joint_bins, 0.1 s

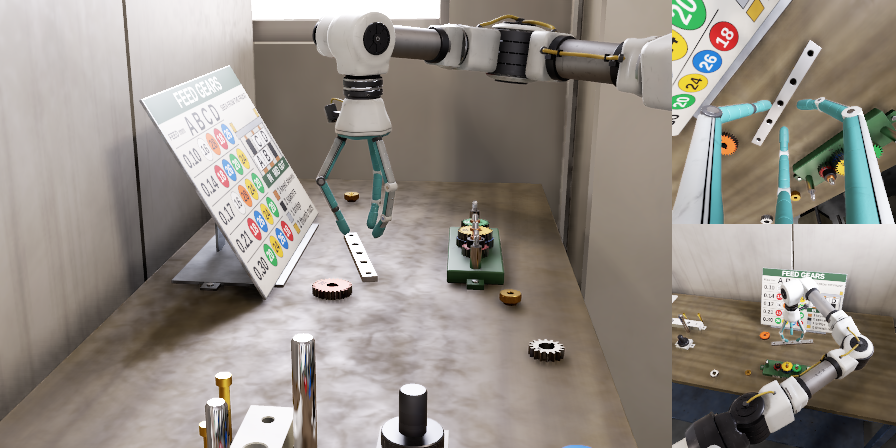R joints 82 94 -70 92 -89 97 27, 402 -575 946, 0 1 -100, -87 50 1, 45, tips 0 -29 200, 25 15 200, -25 15 199. Torso joints 298. Base. Camera 1200 430 1324, -57 -77 -28, -80 60 -1

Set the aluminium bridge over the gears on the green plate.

128 128 128 128 128 128 128 66 128 128 128 128 128 128 128 128 128 128 128 128 128
